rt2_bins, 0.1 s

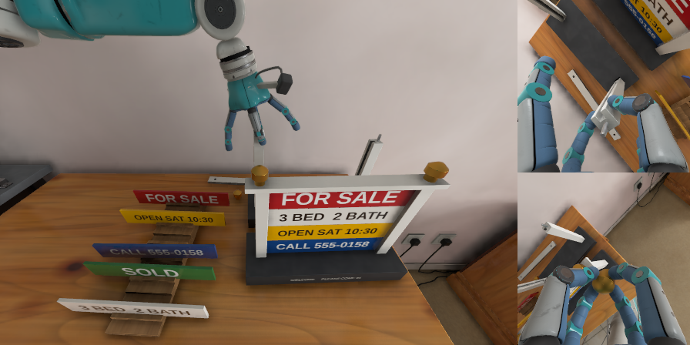R 456 -177 336, 44 11 -89, -81 -38 -45, 21, tips 0 -17 122, 17 0 123, 0 18 123, -17 0 123. L 487 192 248, 16 -24 -96, -86 -50 -2, 17, tips 0 15 122, 76 0 122, 0 -15 123, -75 0 122. Base. Head 26 37. Camera 154 37 429, 72 35 -60, 44 -90 0

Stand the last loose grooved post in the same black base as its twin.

0 128 128 128 128 128 128 242 128 128 128 128 128 128 128 128 128 128 128 128 128 127 128 128 128 128 250 128 128 128 128 128 128 128 129 128 128 128 128 128 128 128 128 128
